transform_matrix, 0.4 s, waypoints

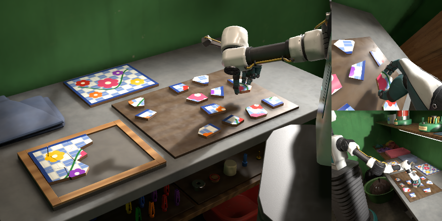R 252 -716 915, -1 -3 -100, -32 -95 3, 52, tips 15 13 125, 24 80 126, 6 78 125, -10 42 56, -22 42 51. Base. Camera 136 660 1599, 23 -84 -49, -97 -26 -1
matrix: 0.948 -0.317 -0.013 0.252 -0.317 -0.948 -0.028 -0.716 -0.004 0.031 -1.000 0.915; gripper: 0.052; thumb: 0.015 0.013 0.125; index: 0.024 0.080 0.126; middle: 0.006 0.078 0.125; ring: -0.010 0.042 0.056; little: -0.022 0.042 0.051
base: 0.000 0.000 0.000

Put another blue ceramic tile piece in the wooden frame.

matrix: 0.991 0.133 0.003 0.356 0.133 -0.989 -0.060 -0.600 -0.005 0.060 -0.998 0.918; gripper: 0.037; thumb: 0.015 0.021 0.124; index: 0.023 0.074 0.125; middle: 0.006 0.076 0.125; ring: -0.010 0.043 0.056; little: -0.021 0.041 0.051
